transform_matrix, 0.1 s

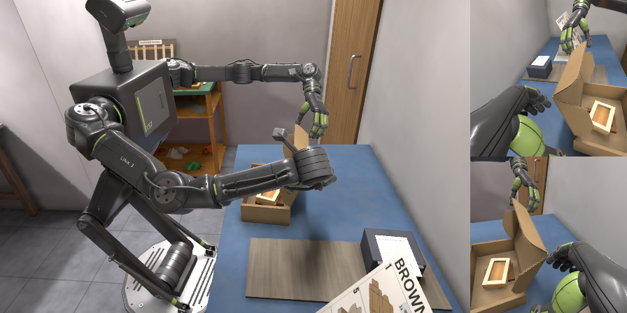R 586 -118 211, -37 30 -88, 55 83 5, 70, tips 15 4 124, 21 90 125, 4 89 125, -13 90 121, -27 89 109. L 565 197 203, -31 -38 -87, -68 73 -7, 70, tips 15 -4 124, 21 -89 126, 4 -89 125, -12 -90 122, -27 -90 109. Base. Camera 618 -743 694, -27 80 -54, 96 28 -6
right matrix: -0.751 0.549 -0.366 0.586 0.465 0.834 0.297 -0.118 0.469 0.053 -0.882 0.211; gripper: 0.070; thumb: 0.015 0.004 0.124; index: 0.021 0.090 0.125; middle: 0.004 0.089 0.125; ring: -0.013 0.090 0.121; little: -0.027 0.089 0.109
left matrix: -0.663 -0.681 -0.311 0.565 -0.572 0.728 -0.377 0.197 0.483 -0.072 -0.872 0.203; gripper: 0.070; thumb: 0.015 -0.004 0.124; index: 0.021 -0.089 0.126; middle: 0.004 -0.089 0.125; ring: -0.012 -0.090 0.122; little: -0.027 -0.090 0.109
base: 0.000 0.000 0.000

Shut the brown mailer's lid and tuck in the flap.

right matrix: -0.767 0.519 -0.379 0.600 0.429 0.852 0.298 -0.114 0.478 0.066 -0.876 0.203; index: 0.021 0.089 0.125; little: -0.027 0.091 0.108
left matrix: -0.661 -0.683 -0.311 0.566 -0.574 0.727 -0.376 0.197 0.483 -0.070 -0.873 0.202; index: 0.021 -0.090 0.126; little: -0.028 -0.092 0.109
